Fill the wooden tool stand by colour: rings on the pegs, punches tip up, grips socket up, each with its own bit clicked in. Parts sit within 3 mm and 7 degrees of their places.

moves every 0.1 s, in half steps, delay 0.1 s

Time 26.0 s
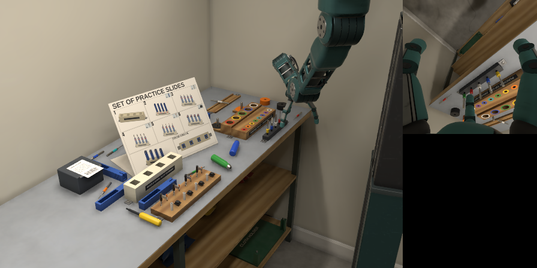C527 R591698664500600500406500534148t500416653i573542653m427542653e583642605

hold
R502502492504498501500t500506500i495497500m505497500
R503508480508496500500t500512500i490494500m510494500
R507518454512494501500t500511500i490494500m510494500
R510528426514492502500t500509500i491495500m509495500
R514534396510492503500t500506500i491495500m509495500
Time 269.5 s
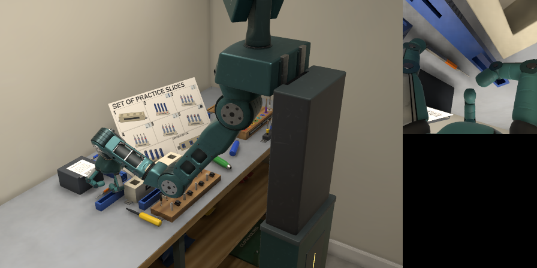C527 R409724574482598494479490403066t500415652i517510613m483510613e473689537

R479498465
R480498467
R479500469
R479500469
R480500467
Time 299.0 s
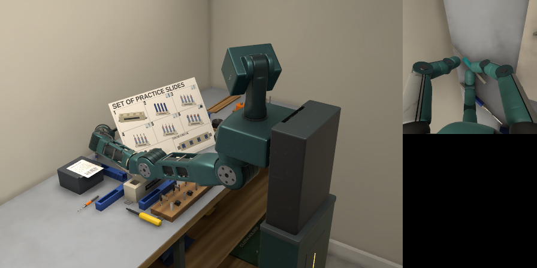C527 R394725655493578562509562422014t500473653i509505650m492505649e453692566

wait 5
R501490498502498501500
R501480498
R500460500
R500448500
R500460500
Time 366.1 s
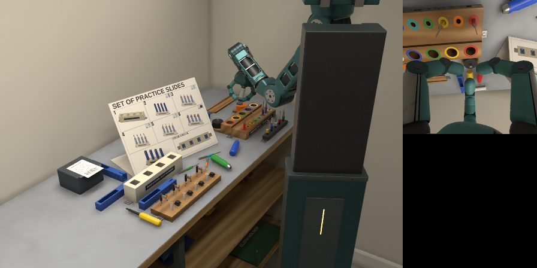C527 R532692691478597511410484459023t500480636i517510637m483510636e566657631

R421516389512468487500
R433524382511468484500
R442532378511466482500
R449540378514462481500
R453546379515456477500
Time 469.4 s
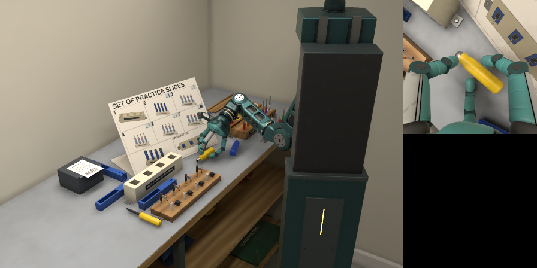C527 R496719637450584478536543582046t500469652i527516652m473516652e573694615

R496494513534522445500
R501494513533532443500
R504490507531542448500
R505484504531550455500
R502482499531556463500
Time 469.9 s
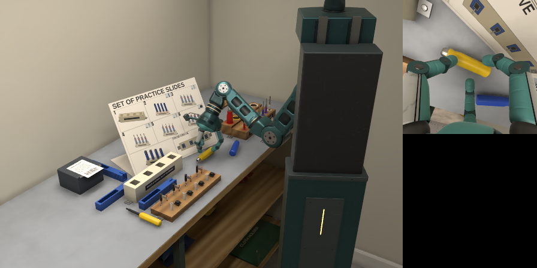C527 R497717641490599509564500577048t500468652i528516652m472516652e562690615

R500478492531560469500
R494478486533562480500
R489480480536564491500
R484482477537564502500
R482486476539560509500
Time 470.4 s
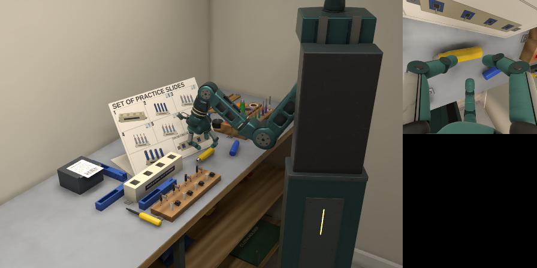C527 R497712639524592531590466529048t500468652i528516652m472516652e552687607

R481496480536548512500
R485504486530532512500
R492506492516516509500
hold
R500500500502500501500
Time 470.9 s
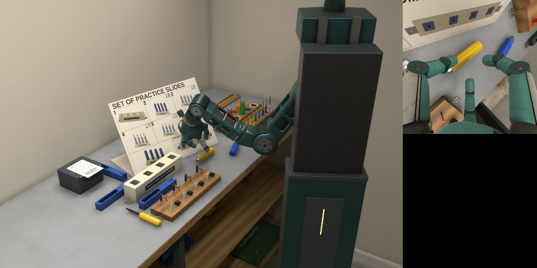C527 R493711635531584544595473486048t500468652i528516652m472516652e550688598

hold
hold
R502520501500502500500
R501540502
R501550502498502499500
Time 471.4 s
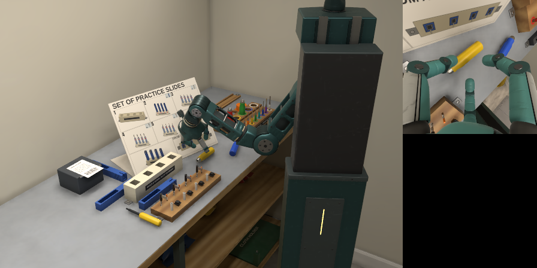C527 R493712635531584545595473485048t500468652i528516652m472516652e551688598

R502546501
R500538500500500500500
R500528500
R500518500
R500510500
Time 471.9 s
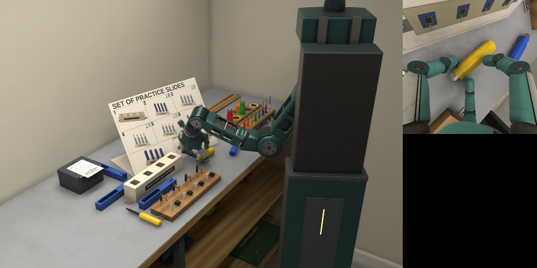C527 R493723635532584544595473484048t500468652i528516652m472516652e554690597

R500504500
hold
hold
Rt500504500i496498500m503498500
hold
Rt500504500i496498500
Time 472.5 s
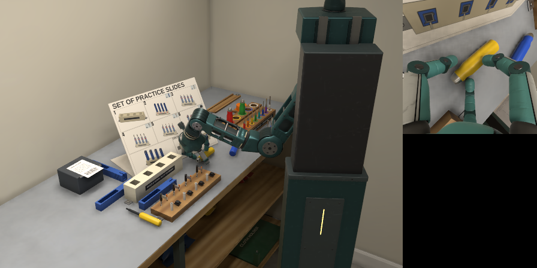C527 R493724635531584544595473484047t500469652i528516652m473516652e555690597

Rt500504500i496498500m503498500
Rt500504500i501500500m503498500
Rt500504500
Rt500504501m503498501
Rt500504500m503498500
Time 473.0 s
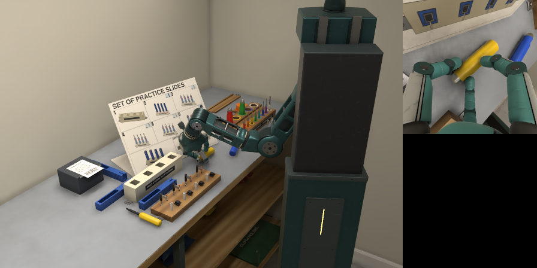C527 R493724635531584544595473484037t500475652i525515652m477513652e555690597

Rt500505500m504498500
Rt500502499i497498499
Rt500507497i491495497m509495496
Rt500511495i485491494m515491492
Rt500513494i484491493m517490491
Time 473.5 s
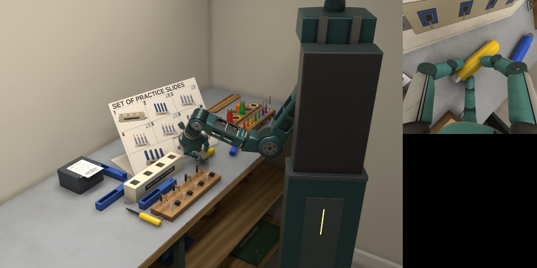C527 R493724635531584544595473485032t500479652i525514652m479512653e555690597

Rt500508496i491495497m511494495
Rt500505498i498499500m506496497
Ri499500501m506496497
Rm506496497
R502498501m506495497
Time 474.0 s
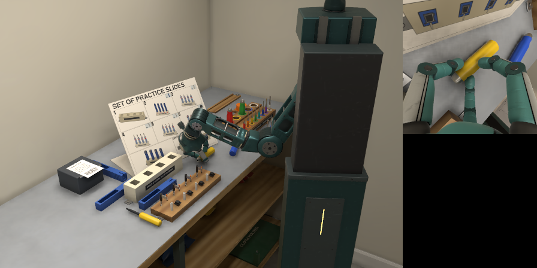C527 R493724635531584545595473484029t500479652i522512650m480512652e554690597

R502488501
R502472501m506495497
R500454500i496498499m507494497
R498436499t500507497i495497498m508494496
R498422499t500509496i494496497m510492495
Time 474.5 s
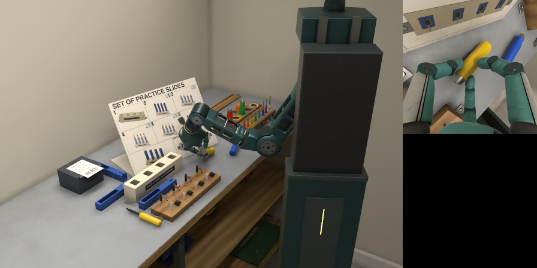C527 R494717635531584544595473485027t500479652i519511651m480511652e553689597

R500424500t500510496i495497498m511492495
R500436500t500510496i496497498m512491494
R500458500t500511496i496498499m513491494
R500478500t500512495i496498498m514490493
Ri496498498m515489492
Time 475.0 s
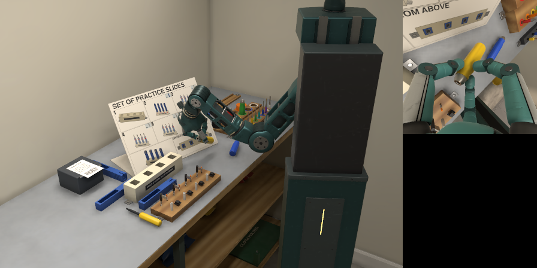C527 R493702635531584544595473485021t500480652i512507648m480511652e547685598

Rt500513494m516489491
Rm516489491
R504498514495504503500m516489492
R512492539486510506500m516489492
R525478567476516512500m516489492
R539460590470520519500m516489492
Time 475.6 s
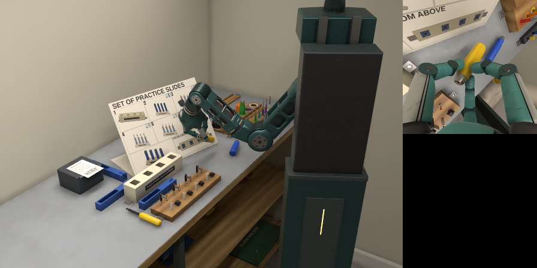C527 R494701638531586540595474483019t500480652i509505646m481511652e546685601

R549446599471522523500m516489492
R553436600474520526500m516489492
R551432599482516528500m516489491
R547430598490512530500m516489491
R552434597496510530500m516489491
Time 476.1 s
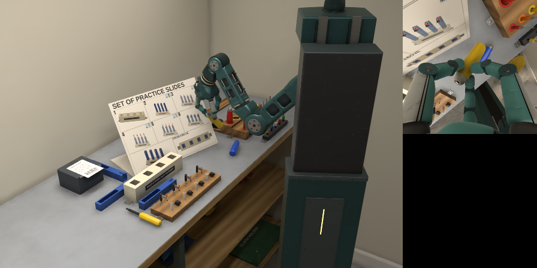C527 R506688661516598514595489471018t500480652i509505646m481511652e548679623

R561440594496510528500m516489491
R577458590491512525500m516489491
R591480583486512521500m516489492
R591508583481516524500m516489492
R576532592478522535500m516489491
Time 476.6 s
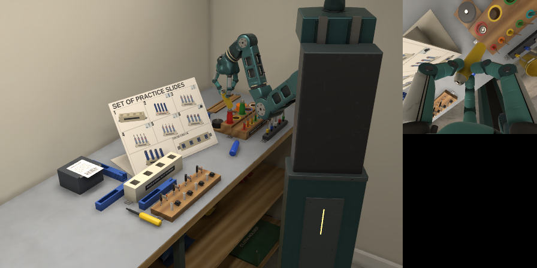C527 R522675685493600506592509462018t500480652i509505646m481511652e562674643

R559554595474528543500m516489491
R543574591471534544500m516489491
R527578574471532536500m516489491
R513570551477526525500m516489491
R502548530486516515500m516489491
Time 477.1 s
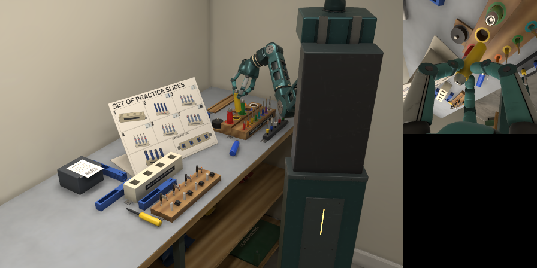C527 R535687705463592490576524440018t500480652i509505646m481511652e582677648

R497524512495508505500m516489491
R498506501m516489491
Rm516489491
Rm516489491
R500502500499500504500m516489491
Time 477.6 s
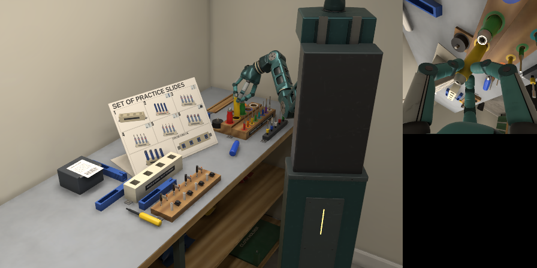C527 R536695710454588486567524430018t500480652i509505646m481511652e584678647

R501504502495500509500m516489491
R501508502495498511500
R501510502
R502512501
R501512498
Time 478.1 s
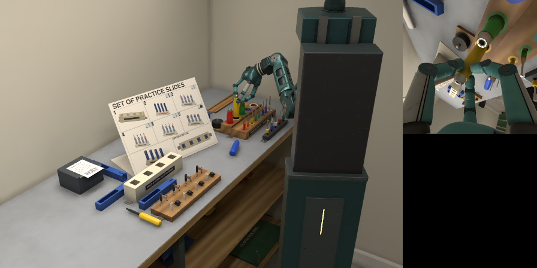C527 R536696711449585484567527430018t500480652i509505646m481511652e586678647

R500510500
R500510500
R500512500
R500512500
R500512500
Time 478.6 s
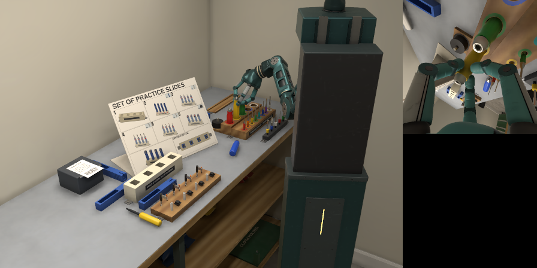C527 R536700710449585484567527430018t500480652i509505646m481511652e586679646

R500512500
R501512498
R500512500
R500512500
R500512500
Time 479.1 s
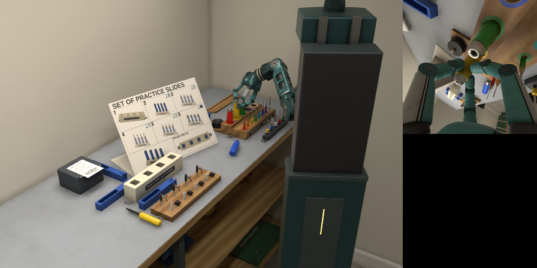C527 R536703710449585484567527430018t500480652i509505646m481511652e586680646

R500512500
R500510500
R500510500
R500512500
R500512500
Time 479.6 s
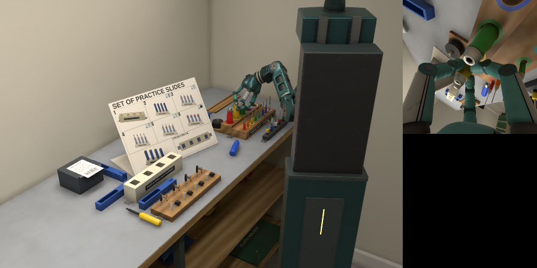C527 R536706711449585484567527430018t500480652i509505646m481511652e586680645

hold
hold
hold
R502500499t500507497m509494496
Rt500501500m501499500
R500500500t500499500i501500500m499500500
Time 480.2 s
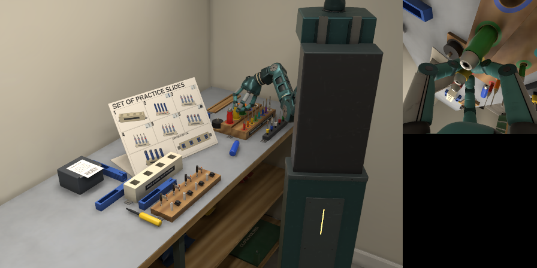C527 R536707710449585484567527430019t500480652i509505646m481511652e586681644

Rt500499500i502501501m499501500
R500500500498500499500t500498499i503502500m499501499
Rt500498499i503502500m498501499
Rt500494500i507504503m496502500
Rt500495500i509505504m497502500
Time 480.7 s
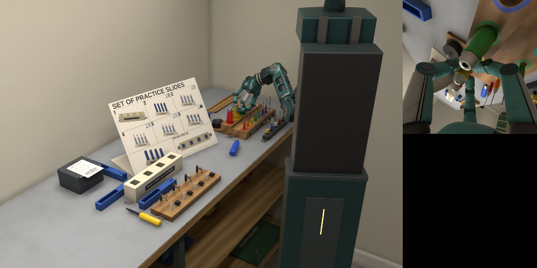C527 R536708710449585483567526430025t500477652i511507646m478513652e586680645

Ri509505505m499501501
Rt500499500i507504503
hold
Ri503502501
hold
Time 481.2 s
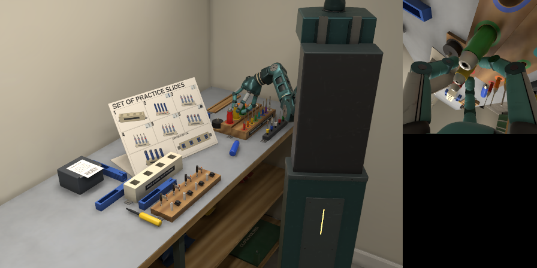C527 R536708710449585483567526430039t500472652i523513652m476514653e586680645

hold
R500484500t500496500i505503500m496502499
R500466500
R500446500i503502500
R501436496502500501500
R510428478514492496500
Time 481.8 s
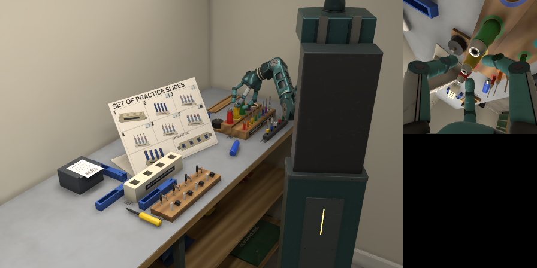C527 R536700710449585483567526430048t500468652i528516652m472516652e586679646

R521432456525482490500
R530452436535470487500
R538476423538464484500
R542508414541458480500
R545534407541454480500
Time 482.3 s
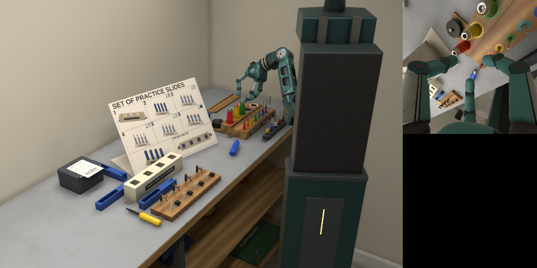C527 R543688697461592498582534454048t500468652i528516652m472516652e587683642

R540556401538450484500
R533568397533448486500
R523572394530450490500
R515572392526450495500
R508568390523452500500
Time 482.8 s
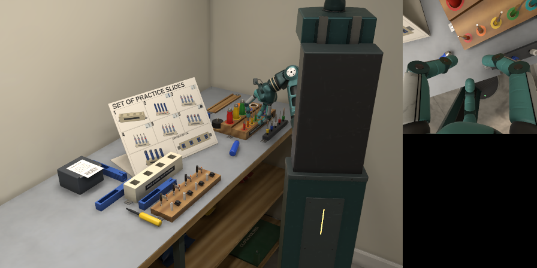C527 R552703672470594514595530503048t500468652i528516652m472516652e591695618

R501564390520452503500
R496558389516452509500
R493552392513454512500
R490548410506464514500
R489540437501474513500
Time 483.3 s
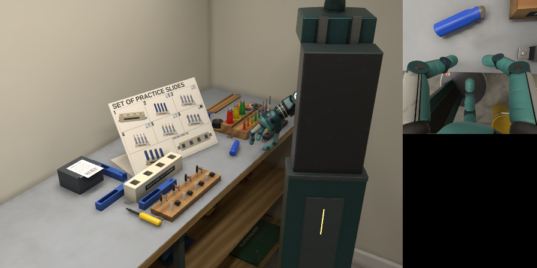C527 R551718644458589515583532546048t500468652i528516652m472516652e594699586

R492526469498486508500
hold
hold
hold
R500498500500500500500
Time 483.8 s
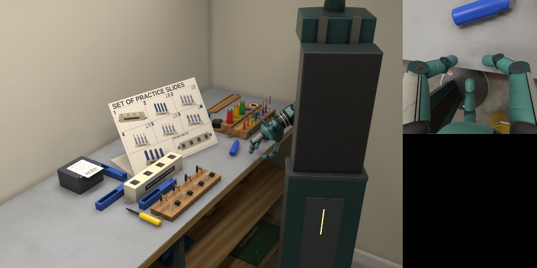C527 R550722638452587510577536553048t500468652i528516652m472516652e594699579

R500492500e500492500
R500480500e500480500
R500466500e500466500
R500452500e499458502
R500444500e499454504
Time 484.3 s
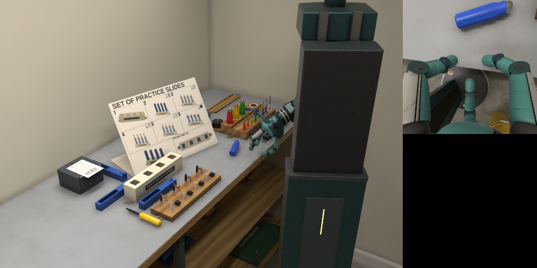C527 R550717638452587510577536553048t500468652i528516652m472516652e594695579

R500448500e499454504
R500454500e500456500
R500458500e500456500
R500456500e500456500
R500456500e500456500
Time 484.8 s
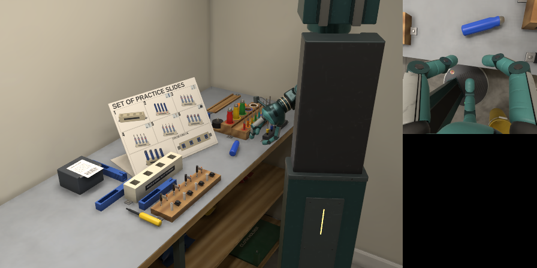C527 R550704638452587510577536553048t500468652i528516652m472516652e594684579

R500456500e500456500
R500458500e500456500
R500458500e500456500
R500460500e500456500
R500468500e501456496
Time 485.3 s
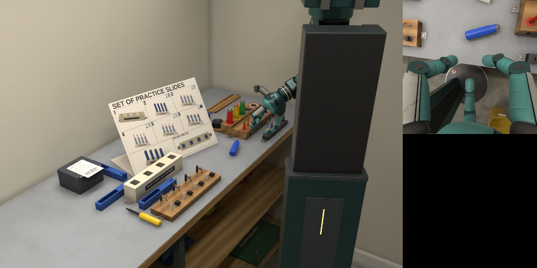C527 R550693638452587510577536553048t500468652i528516652m472516652e594672579

R500482500e501470496
hold
hold
hold
hold
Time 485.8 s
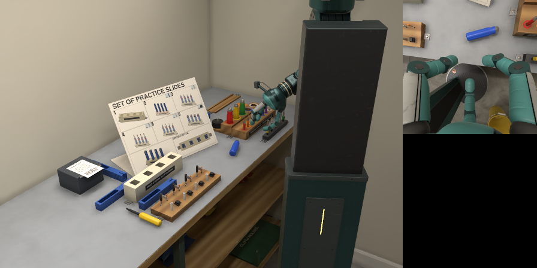C527 R550690638452587510577536553048t500468652i528516652m472516652e594666579

B500500499
B500500491
B500500477
B500500461
R502500501 B500500447
B500500436
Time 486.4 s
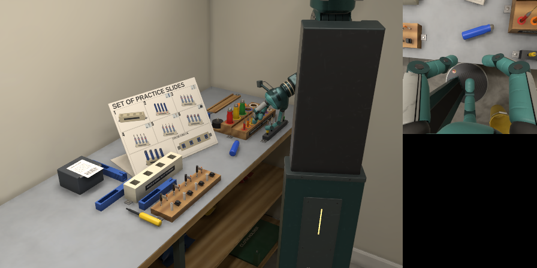C527 R553690640453587513580536548048t500468652i528516652m472516652e594666578

B500500429
R502498501 B500500424
B500500424
B500500426
B500500433
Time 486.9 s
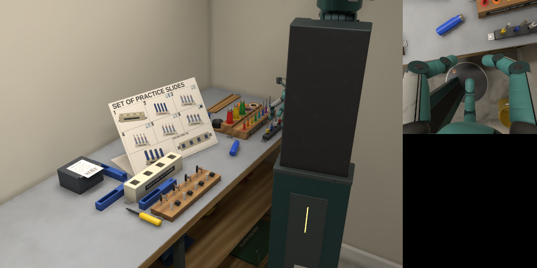C527 R572689648458587524589536527048t500468652i528516652m472516652e596666578

B500500443
B500500456
R498500499 B500500470
B500500485
R498500501 B504500496
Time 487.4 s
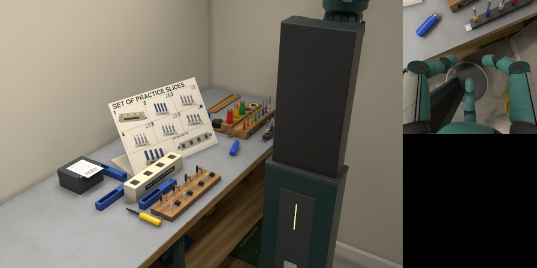C527 R587689650463587532593536510048t500468652i528516652m472516652e597666577

R498500501 B513500501
B525500501
B537500500
B547500500
B556500500
